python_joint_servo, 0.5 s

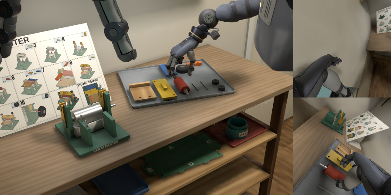R joints -50 49 26 113 72 -40 -29, 308 -437 72, 0 0 -100, 93 36 0, 45, tips 15 17 124, 23 77 125, 6 77 125, -10 40 66, -21 39 59. L joints 10 83 36 112 88 -101 18, 397 464 515, 0 0 -100, -100 0 0, 96, tips 15 12 123, 21 -106 124, 4 -106 125, -13 -107 122, -28 -104 102. Torso joints 811. Base. Camera 282 738 619, 12 -87 -48, -99 -12 -4
right.servo_j([-0.877, 0.861, 0.458, 1.970, 1.251, -0.699, -0.514])
right.gripper.move(0.045)
right.move_thumb(0.015, 0.017, 0.124)
right.move_index(0.023, 0.077, 0.125)
right.move_middle(0.006, 0.077, 0.125)
right.move_ring(-0.010, 0.040, 0.066)
right.move_little(-0.021, 0.039, 0.059)
left.servo_j([0.177, 1.448, 0.633, 1.954, 1.529, -1.761, 0.315])
left.gripper.move(0.096)
left.move_thumb(0.015, 0.012, 0.123)
left.move_index(0.021, -0.106, 0.124)
left.move_middle(0.004, -0.106, 0.125)
left.move_ring(-0.013, -0.107, 0.122)
left.move_little(-0.028, -0.104, 0.102)
torso.move(0.811)
base.move(0.000, 0.000, 0.000)

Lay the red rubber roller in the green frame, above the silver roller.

right.servo_j([-0.853, 0.854, 0.418, 1.942, 1.246, -0.678, -0.532])
right.gripper.move(0.046)
right.move_thumb(0.015, 0.016, 0.124)
right.move_ring(-0.010, 0.040, 0.065)
